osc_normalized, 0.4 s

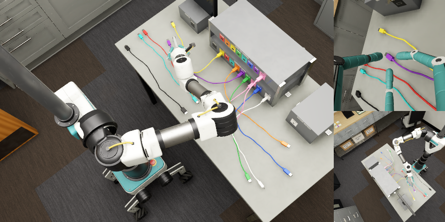R 555 200 88, 33 74 -58, -24 -53 -81, 31, tips 0 -21 200, 19 11 199, -19 11 199. Base. Camera 144 -611 1428, 11 38 -92, 79 -60 -15

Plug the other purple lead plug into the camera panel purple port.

[-0.034, 0.088, -0.124, -0.002, -0.002, 0.127, 0.65, 0.000, 0.000, 0.000, 0.000, 0.000, 0.000, 0.000, 0.000, 0.000, 0.000, 0.000, 0.000]
